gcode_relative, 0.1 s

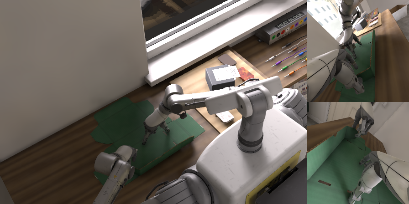R 601 -58 793, 2 1 -100, 21 98 1, 75, tips 9 -11 133, 16 113 134, 6 47 81, -10 43 71. L 534 126 831, 5 -10 -99, -48 87 -11, 17, tips 16 -27 122, 18 -74 124, 7 -47 80, -11 -43 72. Base. Camera -392 584 2383, 55 -36 -75, -62 -78 -8

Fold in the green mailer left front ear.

T1 G91 G1 X0.0 Y0.0 Z0.0 A0.0 B0.0 C0.0 S59.7
T2 G91 G1 X1.1 Y-7.6 Z1.2 A0.3 B0.3 C-2.9 S15.8
T2 M100 (thumb) 0.6 -0.6 -0.9
